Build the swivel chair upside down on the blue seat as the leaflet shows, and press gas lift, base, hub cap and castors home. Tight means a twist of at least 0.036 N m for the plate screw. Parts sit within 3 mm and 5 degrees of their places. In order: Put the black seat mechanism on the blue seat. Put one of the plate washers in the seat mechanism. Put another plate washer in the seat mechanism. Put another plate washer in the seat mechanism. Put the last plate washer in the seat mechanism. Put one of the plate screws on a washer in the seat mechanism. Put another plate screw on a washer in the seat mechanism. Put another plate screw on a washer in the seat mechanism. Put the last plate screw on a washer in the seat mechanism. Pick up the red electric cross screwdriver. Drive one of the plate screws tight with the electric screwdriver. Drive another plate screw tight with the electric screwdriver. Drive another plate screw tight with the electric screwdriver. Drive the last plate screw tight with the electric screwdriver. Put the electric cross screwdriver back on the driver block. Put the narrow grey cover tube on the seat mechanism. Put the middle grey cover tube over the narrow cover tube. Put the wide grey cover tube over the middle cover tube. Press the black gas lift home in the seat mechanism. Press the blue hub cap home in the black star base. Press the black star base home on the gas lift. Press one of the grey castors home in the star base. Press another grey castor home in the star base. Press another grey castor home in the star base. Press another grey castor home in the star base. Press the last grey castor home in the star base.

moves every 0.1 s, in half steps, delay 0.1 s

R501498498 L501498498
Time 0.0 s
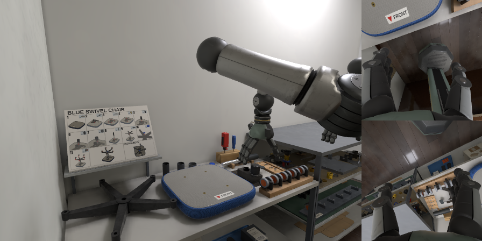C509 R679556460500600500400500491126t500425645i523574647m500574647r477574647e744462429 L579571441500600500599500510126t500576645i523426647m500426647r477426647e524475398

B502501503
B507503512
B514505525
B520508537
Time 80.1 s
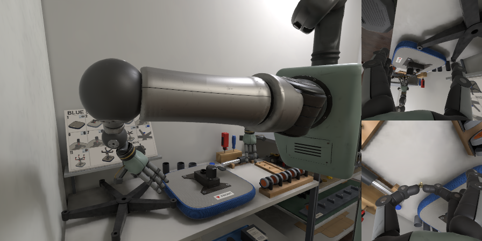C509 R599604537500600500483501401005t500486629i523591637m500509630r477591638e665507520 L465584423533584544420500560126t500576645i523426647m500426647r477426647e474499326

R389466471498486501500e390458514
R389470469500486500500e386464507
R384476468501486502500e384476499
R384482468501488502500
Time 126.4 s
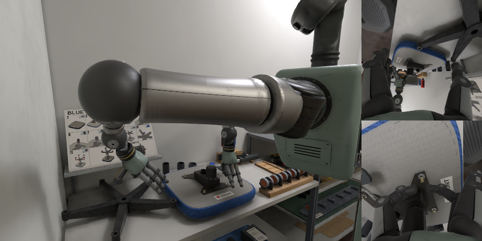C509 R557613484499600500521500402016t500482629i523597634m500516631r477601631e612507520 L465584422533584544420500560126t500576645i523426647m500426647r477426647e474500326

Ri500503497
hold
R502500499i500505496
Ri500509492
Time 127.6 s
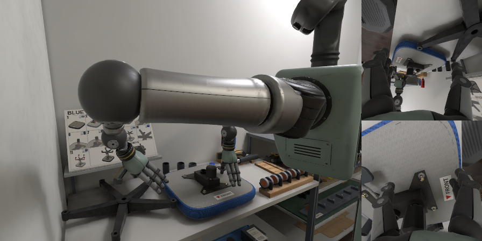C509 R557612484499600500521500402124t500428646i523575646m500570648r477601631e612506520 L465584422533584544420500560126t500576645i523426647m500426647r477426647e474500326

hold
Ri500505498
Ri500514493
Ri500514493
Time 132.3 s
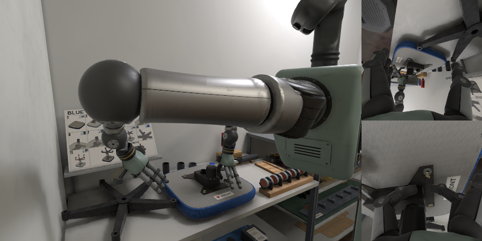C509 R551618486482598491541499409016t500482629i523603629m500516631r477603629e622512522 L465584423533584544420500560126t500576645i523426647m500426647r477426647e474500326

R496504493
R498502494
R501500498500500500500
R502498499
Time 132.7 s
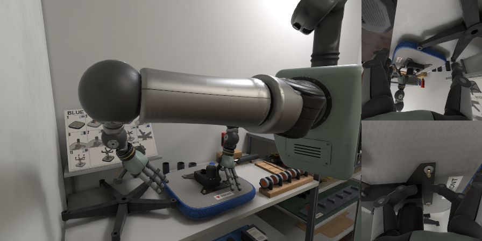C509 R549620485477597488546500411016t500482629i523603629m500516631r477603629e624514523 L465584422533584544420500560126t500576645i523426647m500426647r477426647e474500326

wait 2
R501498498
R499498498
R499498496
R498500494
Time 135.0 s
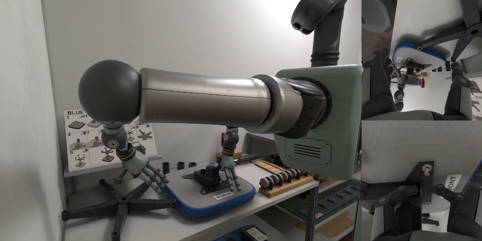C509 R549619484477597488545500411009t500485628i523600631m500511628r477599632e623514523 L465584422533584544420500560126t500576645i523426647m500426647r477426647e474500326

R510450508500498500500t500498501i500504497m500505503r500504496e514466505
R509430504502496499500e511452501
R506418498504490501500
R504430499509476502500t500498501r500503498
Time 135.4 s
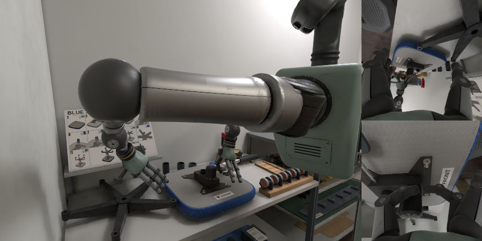C509 R551607485477597489548501412010t500485628i523601630m500512630r477601630e627507523 L465584422533584544420500560126t500576645i523426647m500426647r477426647e474499326

R504452499513460501500
R504474499516448500500
R504492499519438501500
R506500498521432503500e475480492
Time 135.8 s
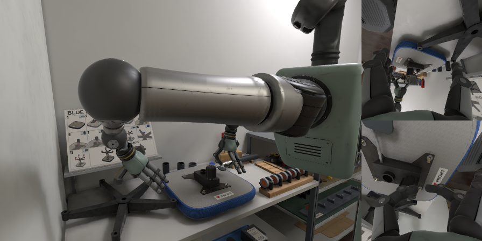C509 R551598485479598492573510433012t500484629i523602629m500514630r477603629e627499523 L465584422533584544420500560126t500576645i523426647m500426647r477426647e474499326

R506500498521432501500
R506498498520434499500
R506500498520432499500
R504500499520430499500
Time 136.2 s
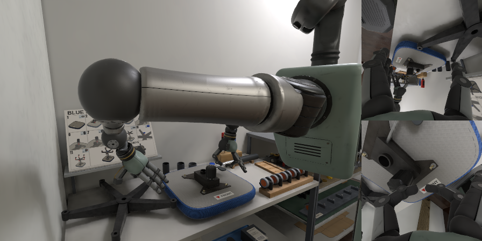C509 R552598485482598498597517480013t500484629i523602629m500514630r477603629e622495521 L465584422533584544420500560126t500576645i523426647m500426647r477426647e474499326

R504500499518432497500
R506500498517434495500e475484490
R506500498519432495500
R504500499517432494500
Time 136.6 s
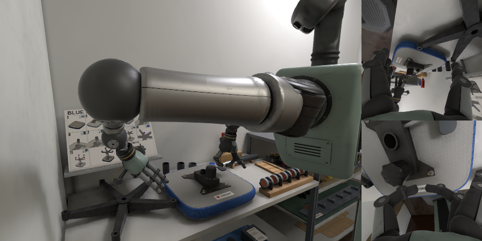C509 R553598485484599503593514534013t500484629i523602629m500514630r477603629e617492520 L465584423533584544420500560126t500576645i523426647m500426647r477426647e474499326

R506502498516430492500e474482488
R504500499516432492500
R504498499516432492500
R506500498516430492500
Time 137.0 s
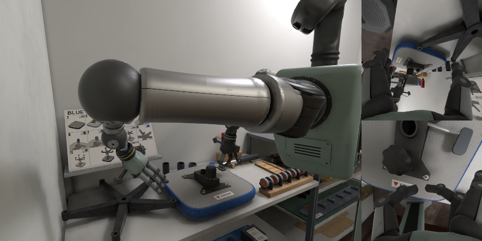C509 R553599484487599509564501577013t500484629i523602629m500514630r477603629e612488517 L465584422533584544420500560126t500576645i523426647m500426647r477426647e474499326

R506500498514432490500
R506500498513432488500e473484484
R506500500515432486500
R504504499513434486500
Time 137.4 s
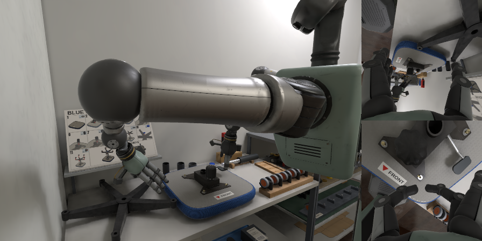C509 R554599484490598514516488598013t500484629i523602629m500514630r477603629e607485514 L465584422533584544420500560126t500576645i523426647m500426647r477426647e474499326

R504510499511438487500
R504530499510448489500
R506552498508460492500e464526491
R504568499505478495500e465542495
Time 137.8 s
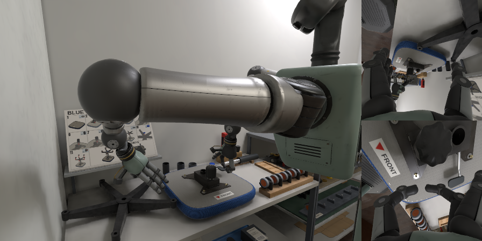C509 R554604484492598518472480594013t500484629i523602629m500514630r477603629e601484511 L465584422533584544420500560126t500576645i523426647m500426647r477426647e474499326

R502572501501492498500e473554499
R502558499500498500500
R504538499e495540505
R504516499e504526507
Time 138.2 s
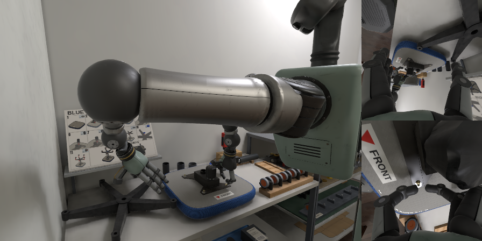C509 R554618484493598519465480591013t500484629i523602629m500514630r477603629e594494510 L465584423533584544420500560126t500576645i523426647m500426647r477426647e474499326

hold
hold
hold
hold
R502502499
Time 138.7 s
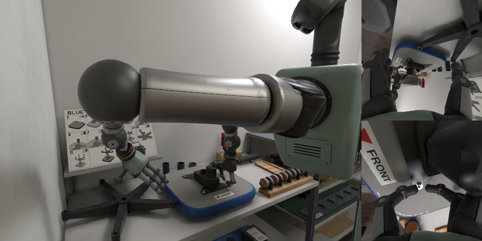C509 R555619484493598519465479591013t500484629i523602629m500514630r477603629e595497511 L465584422533584544420500560126t500576645i523426647m500426647r477426647e474499326

R503506497
R503508497
R503510497
R503510497
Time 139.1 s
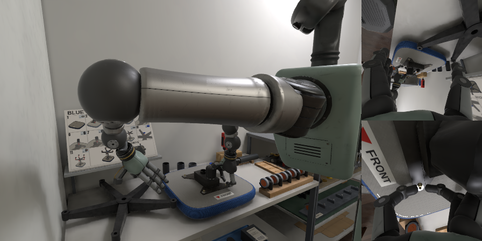C509 R555621484492598519465479591013t500484629i523602629m500514630r477603629e594498511 L465584422533584544420500560126t500576645i523426647m500426647r477426647e474499326

R504510499
R502508501
hold
R502502499
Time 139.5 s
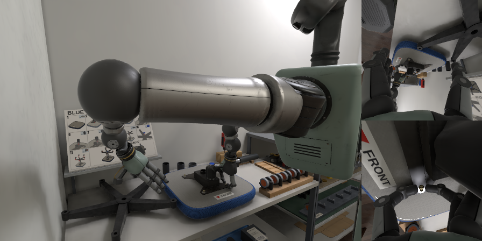C509 R555623484493598519465479591013t500484629i523602629m500514630r477603629e594500511 L465584422533584544420500560126t500576645i523426647m500426647r477426647e474499326

R502500499
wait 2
Rt500502500m500499500
Rt500506500m500495500
hold
Rm500495500
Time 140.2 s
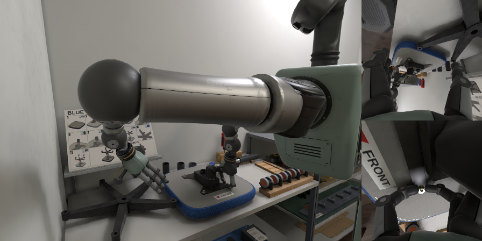C509 R555623484493598519465479591007t500487629i523602629m500512630r477603629e594500511 L465584422533584544420500560126t500576645i523426647m500426647r477426647e474499326

Rt500499500m500499500
Rt500500499i500497502m500497498r500498502
Ri500495504r500496503
Rt500502499i500494505m500497498r500495504
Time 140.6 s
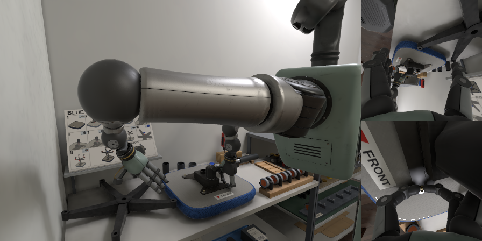C509 R555623484492598519465479591005t500487629i523601631m500510630r477602630e594500511 L465584422533584544420500560126t500576645i523426647m500426647r477426647e474499326

Ri500495504m500497499r500496503
Ri500494504r500494504
Ri500495504r500494505
Ri500496503r500495504
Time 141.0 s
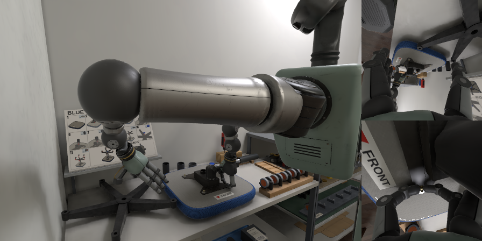C509 R555623484493598519465479591005t500488629i523594636m500510630r477595635e594500511 L465584422533584544420500560126t500576645i523426647m500426647r477426647e474499326

R502496499
R502490499r500499500
R502486499
R502482499r500499500
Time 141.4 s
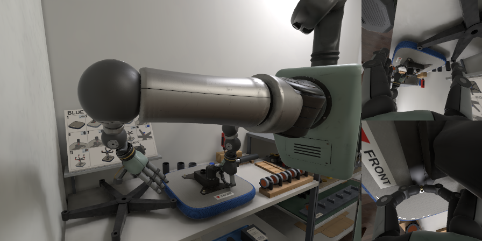C509 R555622484493598519465479591005t500488629i523591638m500510630r477591638e594500511 L465584422533584544420500560126t500576645i523426647m500426647r477426647e474499326

R502484499
R502488499
hold
hold
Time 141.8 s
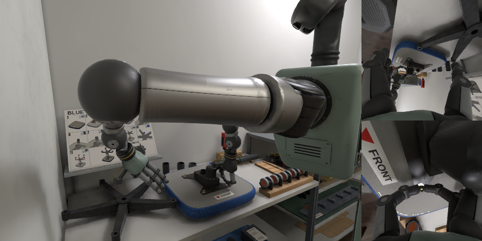C509 R555619484492598519465479591005t500488629i523591638m500510630r477591638e595497511 L465584422533584544420500560126t500576645i523426647m500426647r477426647e474499326

hold
R502496499
R502490501
R505484505500502500500
R513480509502506499500
R530480519504518501500e529504517
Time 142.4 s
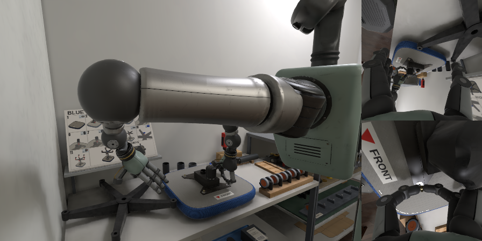C509 R555617484493598519466479592005t500488629i523591638m500510631r477591638e596496511 L465584422533584544420500560126t500576645i523426647m500426647r477426647e474499326

R546484535509532502500e539514523
R566490553513546503500
R581494566515556502500
R587498570518560506500
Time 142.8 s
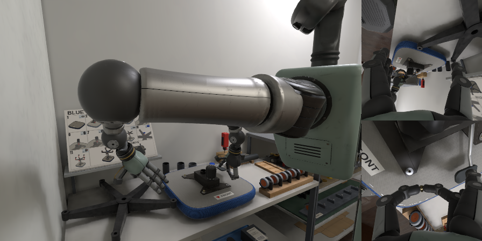C509 R564614492497596526488473596005t500488629i523591638m500510631r477591638e603497515 L465584422533584544420500560126t500576645i523426647m500426647r477426647e474500326

R589504572522560507500
R591508571523560510500
R591508571524560512500e541512514
R589508572526558514500
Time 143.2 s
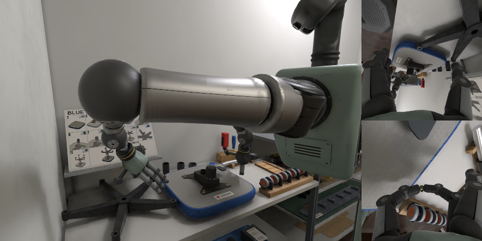C509 R584615508506592540532461586005t500488629i523591638m500510631r477591638e614499520 L465584422533584544420500560126t500576645i523426647m500426647r477426647e474499326

R587510572529556515500
R589514570529554517500
R589516570530554519500
R587516570531552523500
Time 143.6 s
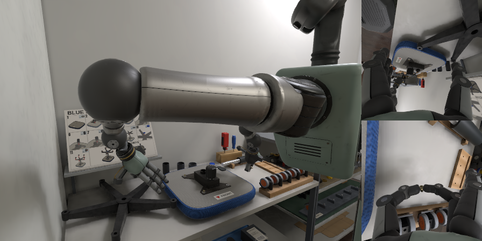C509 R603617524516583553569452554005t500488629i523591638m500510631r477591638e624502523 L465584422533584544420500560126t500576645i523426647m500426647r477426647e474499326

R587518570533550524500
R589520570536550526500e557540504
R587522570536548528500e575548503
R585524571537544530500e595558494
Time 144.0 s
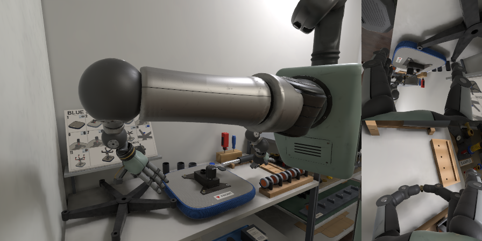C509 R622621541525573564591459511005t500488629i523591638m500510631r477591638e636509524 L465584422533584544420500560126t500576645i523426647m500426647r477426647e474499326

R586526568537542530500e608562484
R578524560534536528500e597554477
R568522553531530525500e581540477
R545514538521520517500e553522482
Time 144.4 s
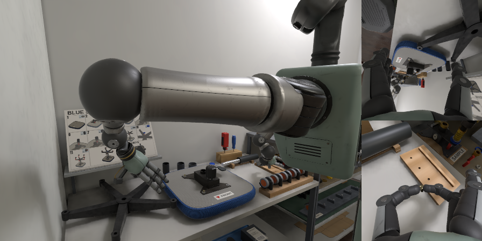C509 R641627556532561572595482473005t500488629i523591638m500510630r477591638e658521521 L465584423533584544420500560126t500576645i523426647m500426647r477426647e474499326

R526506522513512511500e534512487
R508502508
hold
R499498498
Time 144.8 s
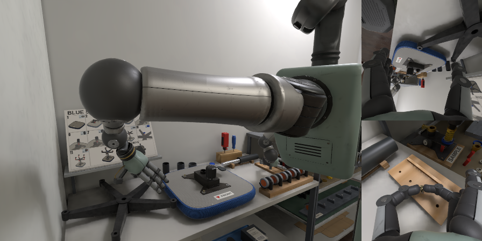C509 R648629562535555575592494461005t500488629i523591638m500510630r477591638e667525518 L465584423533584544420500560126t500576645i523426647m500426647r477426647e474499326

R499498498501500502500
hold
R499500498
R501502498
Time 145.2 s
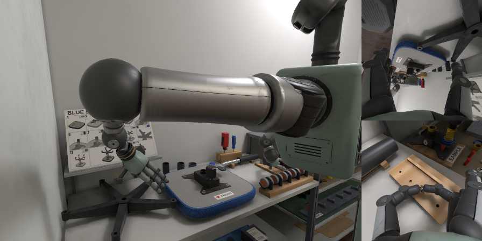C509 R648629562535556576592495461005t500488629i523591638m500510630r477591638e667525518 L465584423533584544420500560126t500576645i523426647m500426647r477426647e474499326

R502506499e499508496
R502510501e501510496
R504512501e503508497
R504510501e501506498
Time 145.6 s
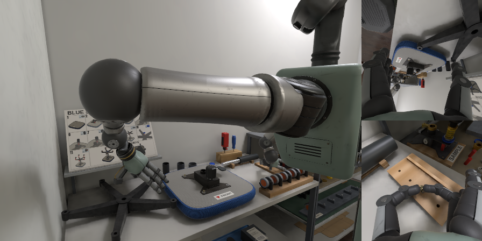C509 R648630562535556575592495461005t500488629i523591638m500510630r477591638e667526518 L465584423533584544420500560126t500576645i523426647m500426647r477426647e474499326

R502508499
R501510498
hold
R503510497
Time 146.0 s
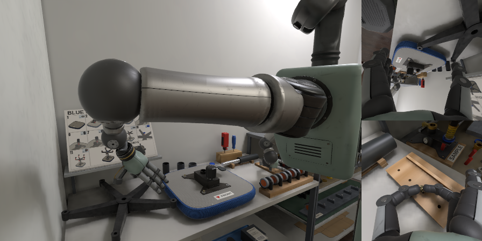C509 R648631563536555575592493461005t500488629i523591638m500510630r477593636e667527518 L465584422533584544420500560126t500576645i523426647m500426647r477426647e474499326

R503512497
R503512495
R502512493
hold
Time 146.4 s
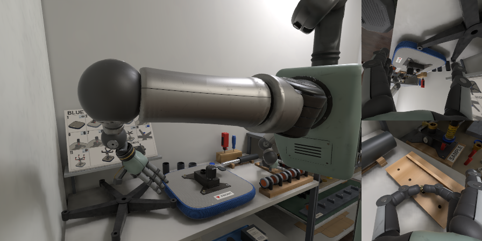C509 R648632563536555575592492461005t500488629i523591638m500510630r477593636e666528518 L465584422533584544420500560126t500576645i523426647m500426647r477426647e474499326

R502512493
R504512491
R503512489
hold
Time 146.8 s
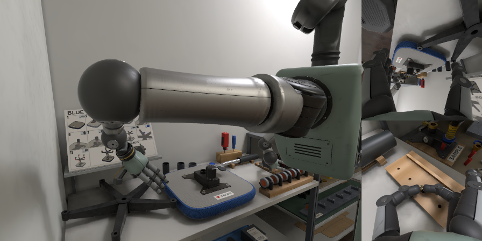C509 R648632562537555575592491462005t500488629i523591638m500510630r477593636e666528518 L465584422533584544420500560126t500576645i523426647m500426647r477426647e474499326

hold
R500510494504502509500
hold
hold
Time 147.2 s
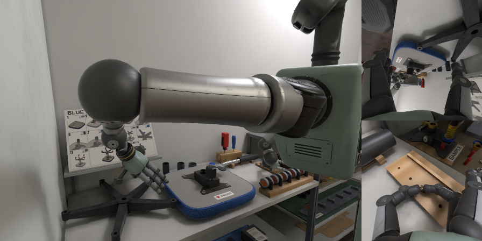C509 R648632562537555575592490462005t500488629i523591638m500510630r477594635e666528518 L465584422533584544420500560126t500576645i523426647m500426647r477426647e474499326

R502506493
R502502493
R502496493
R501490496
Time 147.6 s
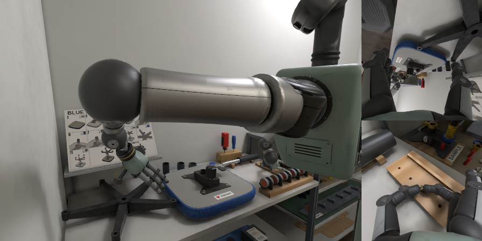C509 R648632562536555575592491462005t500488629i523591638m500510630r477593636e666528518 L465584423533584544420500560126t500576645i523426647m500426647r477426647e474499326

R499490498502506508500
R499492498502512506500
R502494499501516502500
R502498499500518500500
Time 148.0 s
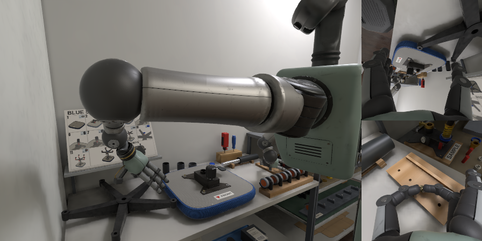C509 R648630561539556573590494457005t500488629i523591638m500510630r477591637e667528517 L465584423533584544420500560126t500576645i523426647m500426647r477426647e474499326

R502498501500518500500
R499502498498518501500
R498508492496518499500e436500515
R503500497499518496500e408474526
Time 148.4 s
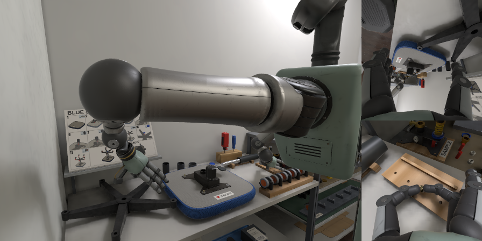C509 R649631561548558566583493445005t500488629i523591638m500510630r477591638e661532518 L465584423533584544420500560126t500576645i523426647m500426647r477426647e474499326

R506490509503518495500e420476519
R506492507503518497500e446492508
R504500499501512498500e464500503
R502502499500506500500
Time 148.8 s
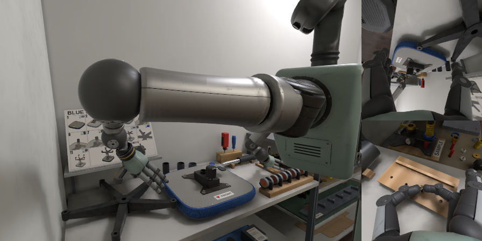C509 R649631561557555560576492435005t500488629i523591638m500510630r477591638e646528522 L465584423533584544420500560126t500576645i523426647m500426647r477426647e474499326

hold
R501500498500502500500
hold
hold
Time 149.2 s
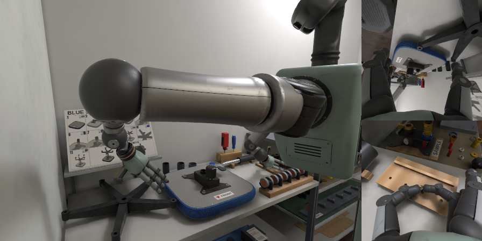C509 R650631561559555559574492433005t500488629i523591638m500510630r477591638e644529522 L465584423533584544420500560126t500576645i523426647m500426647r477426647e474499326

R500498500
hold
R502500499
R502502499
R502504499
R501506498
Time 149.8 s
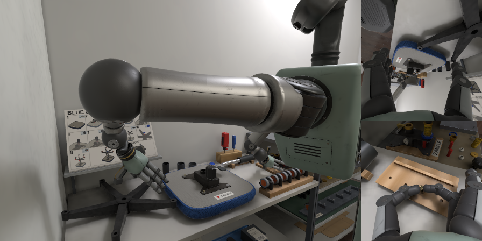C509 R650631561559555559574492433005t500488629i523591638m500510630r477591638e644529522 L465584423533584544420500560126t500576645i523426647m500426647r477426647e474499326

R501506498
R502506499
R499504498
hold
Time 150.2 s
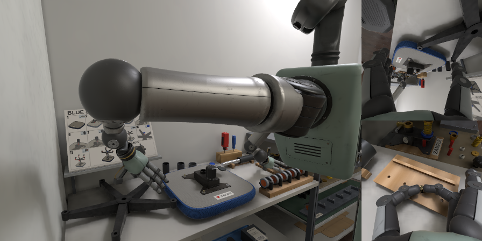C509 R650633561559555559574492433005t500488629i523591638m500510630r477591638e643530521 L465584423533584544420500560126t500576645i523426647m500426647r477426647e474499326

R499500496
R501502496
hold
R499500496
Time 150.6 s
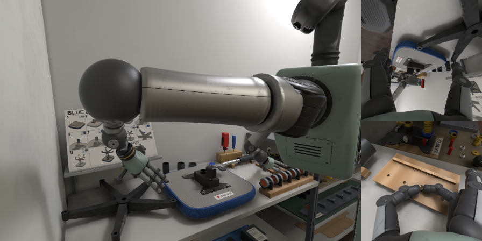C509 R650633561559555559574492433005t500488629i523591638m500510631r477591638e643530521 L465584423533584544420500560126t500576645i523426647m500426647r477426647e474499326

hold
R499498496
hold
hold
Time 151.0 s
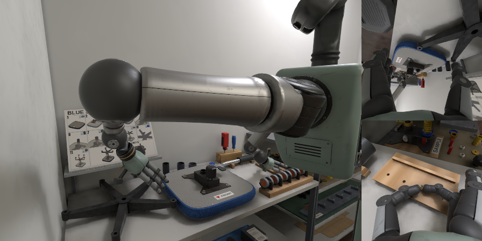C509 R649634560559555559574492433005t500488629i523591638m500510631r477591638e643531521 L465584423533584544420500560126t500576645i523426647m500426647r477426647e474499326

hold
hold
hold
R499498498
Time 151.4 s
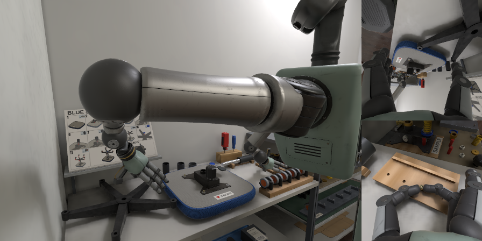C509 R649634560559555559574492433005t500488629i523591638m500510631r477591638e643531521 L465584423533584544420500560126t500576645i523426647m500426647r477426647e474499326

hold
hold
hold
R501500498
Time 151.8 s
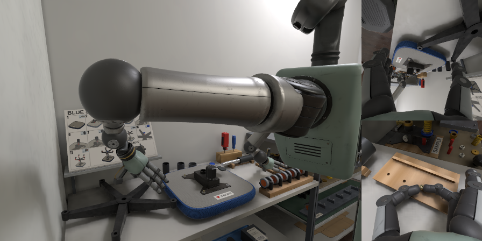C509 R649633560559555559574492433005t500488629i523591638m500510631r477591638e642531521 L465584423533584544420500560126t500576645i523426647m500426647r477426647e474499326

hold
R499500496
hold
hold
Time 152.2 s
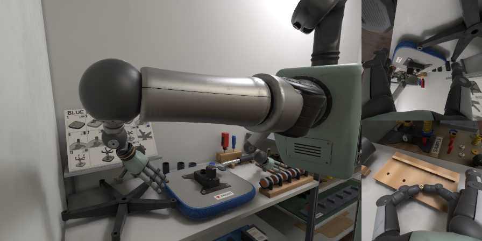C509 R649634560559555559574492433005t500488629i523591638m500510631r477591638e642531521 L465584423533584544420500560126t500576645i523426647m500426647r477426647e474499326

hold
hold
R499498498t500501500m500498499
Rt500501500m500499500
Rt500499500m500501500
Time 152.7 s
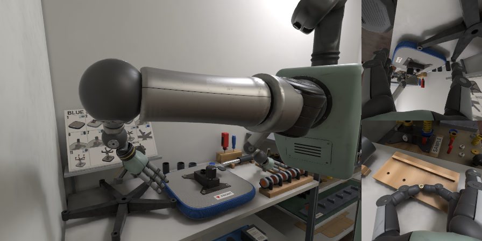C509 R649634560559555559574492433005t500488629i523591638m500510631r477591638e642531521 L465584423533584544420500560126t500576645i523426647m500426647r477426647e474499326

hold
Rt500498500m500502500
Rt500495500i500505496m500505500r500506496
Ri500508494m500505500r500508495
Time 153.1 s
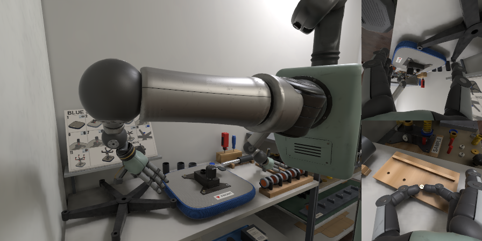C509 R649634560559555559574492433007t500486629i523591638m500511631r477591638e642531521 L465584423533584544420500560126t500576645i523426647m500426647r477426647e474499326

Ri500509493r500508494
Ri500507495r500506495
hold
R502496499i500502498r500502498
